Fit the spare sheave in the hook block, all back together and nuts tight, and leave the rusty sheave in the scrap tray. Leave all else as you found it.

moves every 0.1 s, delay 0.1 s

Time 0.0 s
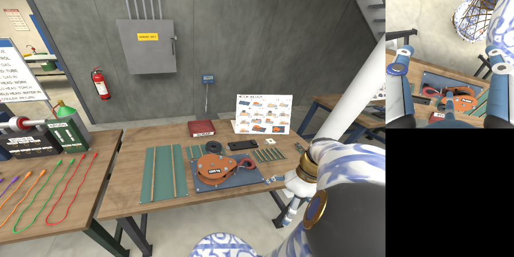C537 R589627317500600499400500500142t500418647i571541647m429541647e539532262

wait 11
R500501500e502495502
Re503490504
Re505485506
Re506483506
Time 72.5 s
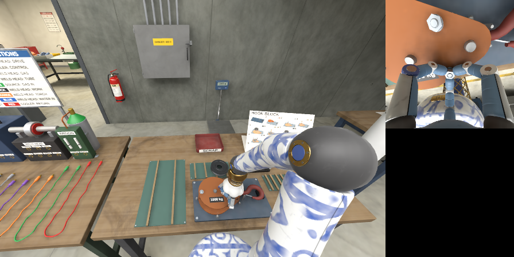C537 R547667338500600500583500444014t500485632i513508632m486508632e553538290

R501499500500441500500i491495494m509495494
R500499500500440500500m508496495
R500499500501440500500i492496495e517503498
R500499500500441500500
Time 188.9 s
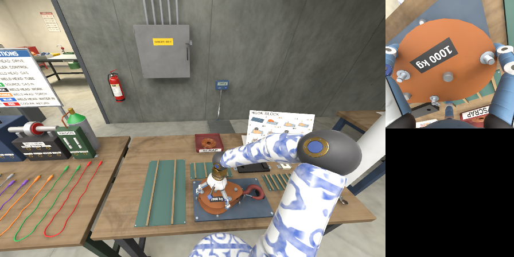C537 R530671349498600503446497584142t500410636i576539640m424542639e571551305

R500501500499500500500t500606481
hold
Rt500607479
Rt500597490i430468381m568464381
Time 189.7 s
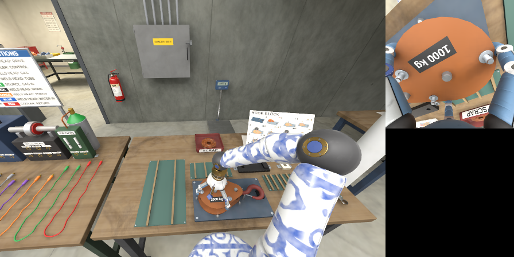C537 R530671349498600504446496584142t500404635i575535640m425538639e571550305

Ri491509503m513503505
Ri504520496m498519497
Ri505520495m496519495
hold
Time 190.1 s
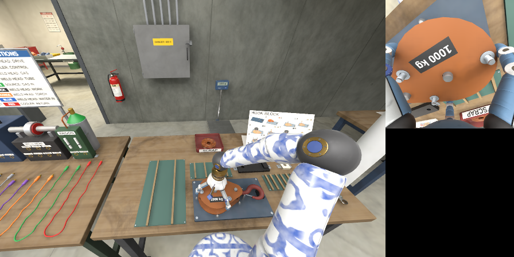C537 R530671349498600503446496584142t500407635i577547638m424548639e570551305

Ri512497496m487497496
Ri510494497m490494498
Ri506495498m494495499
hold
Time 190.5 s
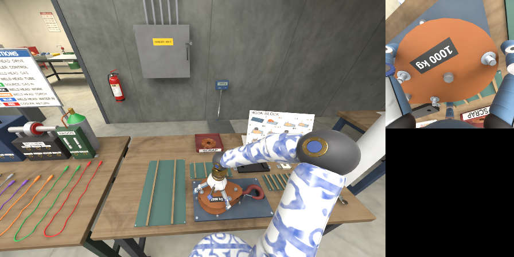C537 R530671349498600502446497584142t500408635i588548634m413550635e571551305

hold
R501497499
R502494497
R502487497
R501480498
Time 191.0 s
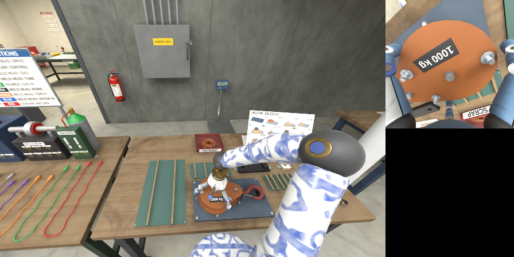C537 R531669348498600502446497584142t500409636i588547635m413549635e571550304

R500475499
R500475500i503503498m497502498
R500480500i505505496m494504496
R500485500i505505496m494505496
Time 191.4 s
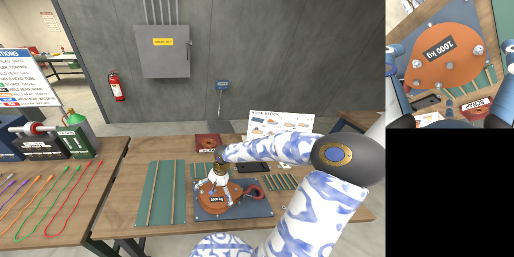C537 R531659348498600503446497584142t500409636i589549634m411550634e570546296

R500492500i504504497m495504496
Ri504504497
hold
hold
Ri499500501m501500501
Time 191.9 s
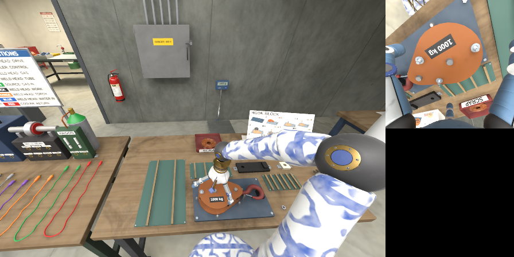C537 R531656348498600502446497584142t500410636i595555629m405555629e570544294

Rt500503503i494497505m506497505
Rt500505507i486492512m514492512
Rt500507509i480488515m520488515
Rt500507507i482489512m518489512
hold
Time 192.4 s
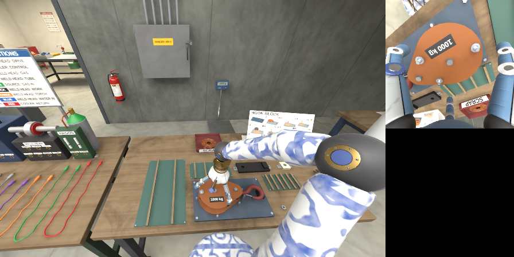C537 R531656348498600502446497584142t500415644i579546642m420546642e570544294

Rt500503502
hold
hold
R503500500500501500500t500504500i495497501m506497501
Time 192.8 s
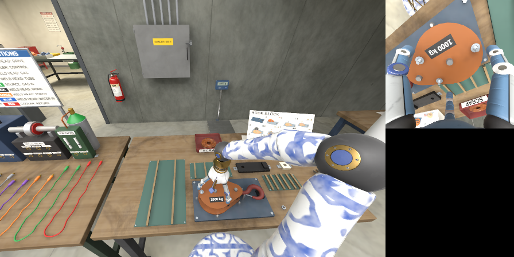C537 R531656348498600502446497584142t500419647i572541646m428541646e570544294

R506500499500502500500t500509500i490494501m510494501
R509500499500504500500t500510500i490494500m511494500e505500496
R512500498500505500500t500509499i491495499m509495499
R517500498499507500500t500506499i491495499m509495499
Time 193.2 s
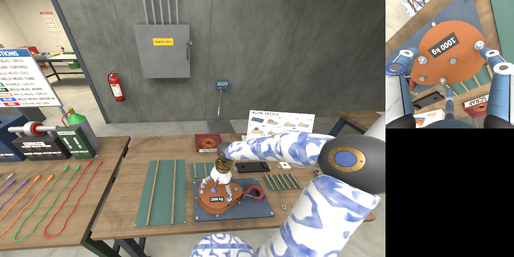C537 R534656347498600502450497586124t500429647i561535647m440535647e571544293

R521500497499508500500t500505500i490495500m510494500
R525500496500510500500t500506500i490494500m511494500
R529501496500511500500t500507500i489494500m511494500
R530501496500512500500t500508500i490494500m511494500
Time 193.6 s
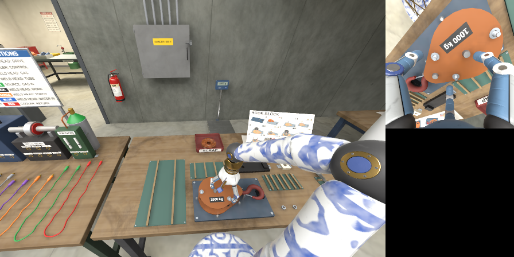C537 R543656346498600502462498592101t500437647i549528647m452528646e573543288

R531500496499512500500t500508500i490494499m510494498
R531500496499512499500t500508500i490494495m510494494e506500489
R531501496500512499500t500509500i490494491m510494490e507500490
R530501496500512500500t500509500i489494487m511493488e505500490
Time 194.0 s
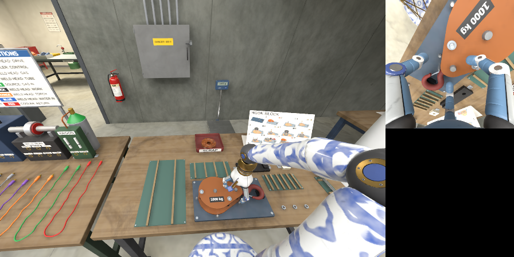C537 R557657344499600501479498598074t500447647i536521644m465520643e575543283

R531500495499512500500t500511496i490494491m510494492e504500491
R530500496499512499500t500512491i490494495m509495496e504501492
R531500496500513499500t500512489i491495499e505501493
R531501496500512500500t500512490i495497499m505497499
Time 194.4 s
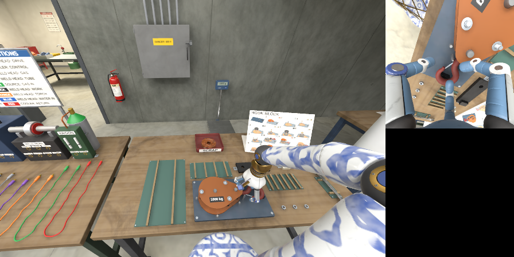C537 R570657342499600501497499600045t500462640i524513633m477513633e578543279

R530501496500512500500t500510494i496498500m504498500
R530500496500512499500t500507498
R530500496499512499500t500505499m501499500
R531500496499512499500t500505500
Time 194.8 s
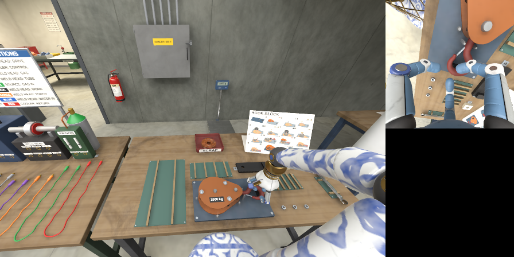C537 R583657340499600501515499599030t500474633i519511633m481511633e580544276

R531500496500512499500i499499499m501499499
R530500496500512499500i500500499m501500500
R530501495500512500500t500501500m500500501e510506496
R531501496500512500500m500500501e511507496
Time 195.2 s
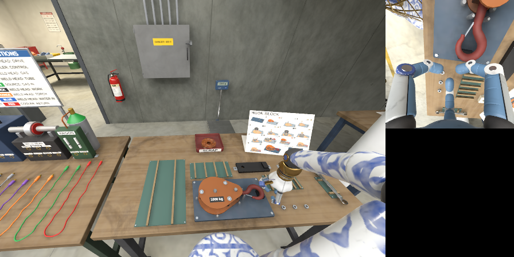C537 R596658339499600500532500595026t500478633i518510632m482510632e583545275

R531501496500513499500i500500501e510506498
R529503496499513499500
R527507496500513499500
R524512497500512499500
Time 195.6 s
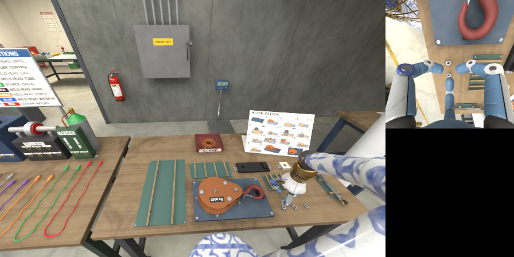C537 R609659337499600500550501587027t500478633i518511633m482511633e588548274

R519517498500512500500
R513520499500510500500
R508520499500508499500
R503517499500506499500
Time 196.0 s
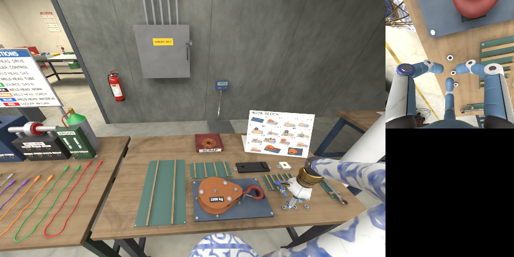C537 R616667336499600500563501577026t500478633i518511633m482511633e593553276

R501515500500505500500
R500510500
R500506500500502499500
hold
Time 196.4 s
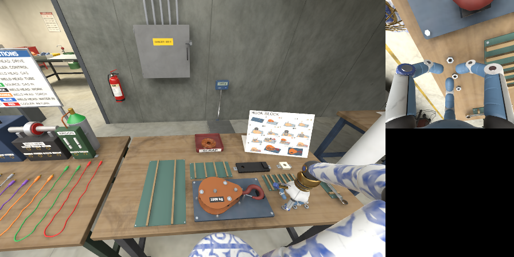C537 R617672335500600500568501573026t500478633i518510633m482511633e595555279

hold
hold
R500505500
R500512500500501500500e507508502
